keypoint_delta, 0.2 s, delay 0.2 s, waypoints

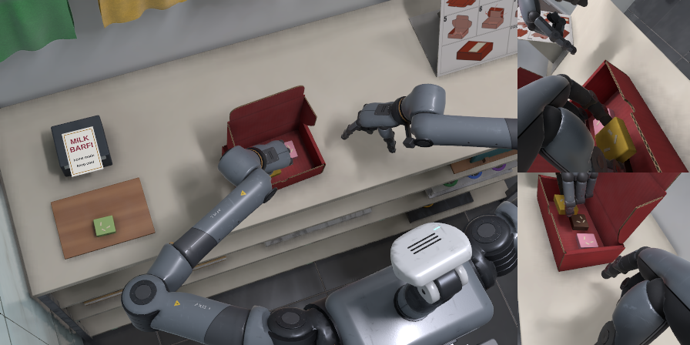R 376 1667 703, 6 98 -18, -90 13 41, 71, tips 17 -12 122, 29 106 123, 6 44 75, -13 40 67. L 141 1709 646, -7 97 22, -90 3 -44, 27, tips 16 -13 124, 26 -71 125, 6 -43 69, -13 -41 61. Base. Camera 1779, 6 94 34, 100 -6 0

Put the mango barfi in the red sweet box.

R500499499496501502504500499t500500500i500499500m500500499r500500500 L500548496516499508492501492t501493499i500506498m500499499r500500499 B500500500
